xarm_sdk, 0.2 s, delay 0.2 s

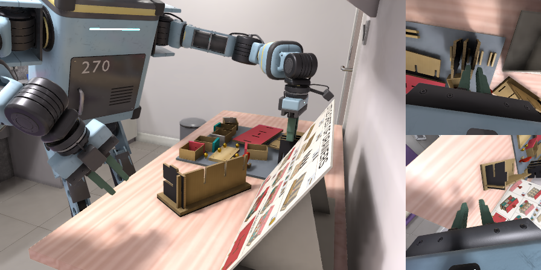R 529 -251 125, 5 57 -82, 8 81 58, 26. L 614 291 117, 0 0 -100, 24 -97 0, 13. Base. Camera 1037 -539 426, -65 68 -33, 72 70 3
right.set_servo_cartesian([528.8, -250.8, 125.3, 144.9, -0.1, 174.5])
right.set_gripper_position(204)
left.set_servo_cartesian([614.2, 291.3, 116.8, -179.8, -0.2, 13.9])
left.set_gripper_position(103)
base.move(0.0, 0.0, 0.0)

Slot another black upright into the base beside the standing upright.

right.set_servo_cartesian([528.9, -251.0, 125.5, 145.0, -0.2, 174.5])
left.set_servo_cartesian([614.1, 291.3, 95.3, -179.8, -0.2, 13.9])
base.move(-0.1, -0.1, 0.0)
